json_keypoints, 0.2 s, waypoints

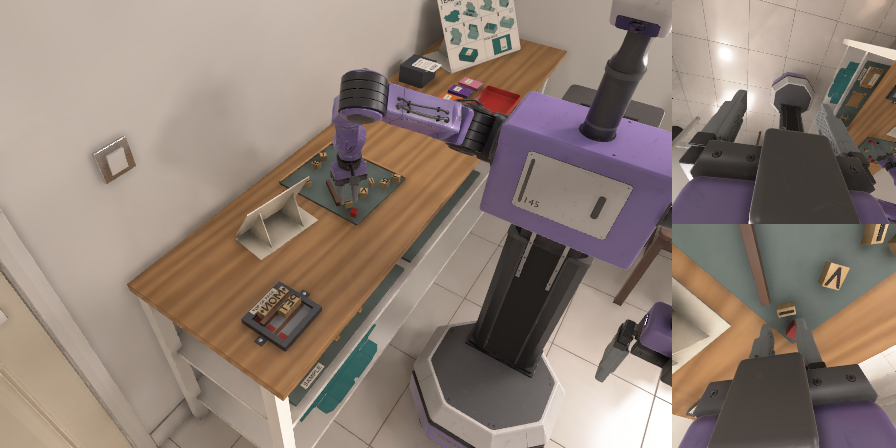R 103 -548 62, 1 0 -100, -80 60 0, 31. L 573 191 470, 0 0 -100, 0 -100 0, 94. Base. Camera 1018 36 1033, -58 -40 -71, -57 82 0
{"right": {"points": [102.2, -548.0, 182.2, 123.6, -563.2, 62.3, 82.3, -532.6, 62.1]}, "left": {"points": [572.6, 190.6, 589.6, 572.6, 133.6, 469.6, 572.6, 247.6, 469.6]}, "base": [0.0, 0.0, 0.000]}

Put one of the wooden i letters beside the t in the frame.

{"right": {"points": [94.0, -548.7, 180.2, 115.0, -564.1, 60.3, 73.1, -534.2, 60.2]}, "left": {"points": [573.3, 191.7, 588.4, 573.4, 134.8, 468.4, 573.4, 248.8, 468.4]}, "base": [0.8, 0.0, 0.000]}
